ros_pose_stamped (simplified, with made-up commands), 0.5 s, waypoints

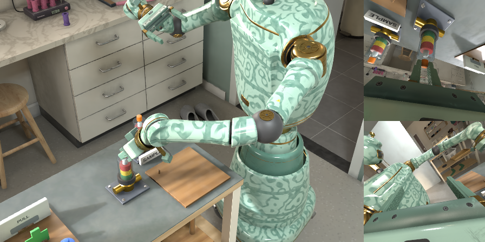R 387 -148 363, -33 94 -7, 87 28 -40, 110. L 679 186 159, 35 -57 -75, 85 53 0, 16. Camera 939 1280 1141, -30 -73 -61, -92 38 -1
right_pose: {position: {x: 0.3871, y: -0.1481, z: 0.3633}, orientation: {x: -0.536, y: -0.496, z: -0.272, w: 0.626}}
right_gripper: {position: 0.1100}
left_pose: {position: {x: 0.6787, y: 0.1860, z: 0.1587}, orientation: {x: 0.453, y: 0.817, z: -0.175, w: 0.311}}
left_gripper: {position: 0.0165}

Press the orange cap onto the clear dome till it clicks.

right_pose: {position: {x: 0.3872, y: -0.1481, z: 0.3632}, orientation: {x: -0.536, y: -0.496, z: -0.273, w: 0.626}}
left_pose: {position: {x: 0.6785, y: 0.1851, z: 0.1462}, orientation: {x: 0.453, y: 0.817, z: -0.175, w: 0.311}}
left_gripper: {position: 0.0000}
